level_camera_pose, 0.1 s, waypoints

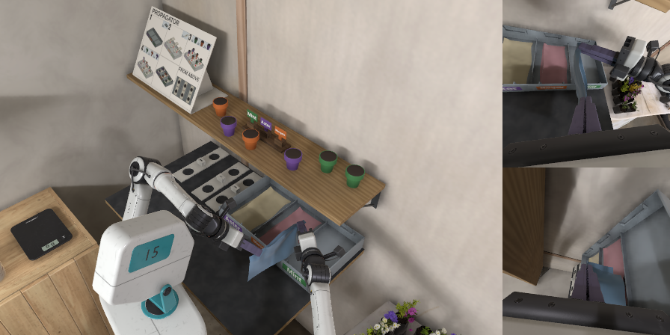R 161 1092 933, -8 29 95, 23 94 -27, 2. L 10 1081 820, 62 77 14, 62 -37 -69, 2. Base. Camera 2153, 0 66 75, 100 1 0
R540773483492529595523594473002 L502770455562577514562463431002 B500500500

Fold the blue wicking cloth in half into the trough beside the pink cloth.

R542773486498531595523593471000 L504770457563577511558463427002
